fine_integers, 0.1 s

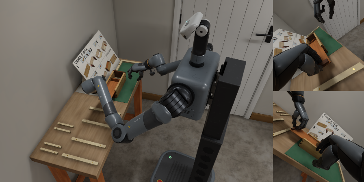R 458 -142 137, 25 5 -97, 95 16 26, 34, tips 17 22 123, 26 72 125, 6 72 125, -13 40 66. L 580 55 85, -1 -2 -100, -17 99 -2, 8, tips 16 -33 123, 24 -57 125, 6 -58 124, -13 -42 57. Base. Camera -102 900 1162, 33 -64 -70, -90 -44 -3
45796,-14156,13694,19159,22608,2976,3357,1677,2169,12345,2577,7161,12481,560,7191,12497,-1312,4035,6638,57992,5460,8505,2633,-31140,364,777,1626,-3333,12333,2443,-5745,12483,560,-5774,12428,-1349,-4214,5687,0,0,0

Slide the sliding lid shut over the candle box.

45816,-14136,13691,19159,22613,2983,3371,1676,2109,12385,2612,7152,12484,560,7184,12500,-1324,4041,6609,58502,1934,8490,2633,-31166,492,0,2130,-6573,10891,2335,-4059,11775,560,-4319,11632,-1325,-4135,5732,0,0,3
